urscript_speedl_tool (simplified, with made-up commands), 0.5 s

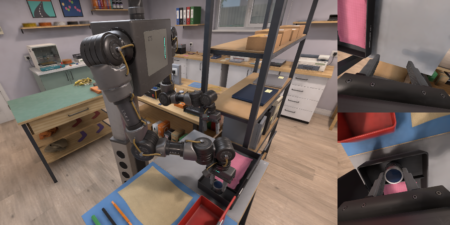R 192 650 482, 0 100 0, -73 0 68, 45. L 232 591 814, 13 99 -10, -72 16 67, 70. Base. Camera 706, -2 49 87, 100 4 0

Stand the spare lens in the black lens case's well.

right: speedl(in_tool([-0.001, 0.001, 0.024, 0.00, 0.00, 0.00]), a=5)
right: rq_move(170)
left: speedl(in_tool([0.000, 0.000, 0.000, 0.00, 0.00, 0.00]), a=5)
left: rq_move(92)
set_base([0.000, 0.000, 0.000])
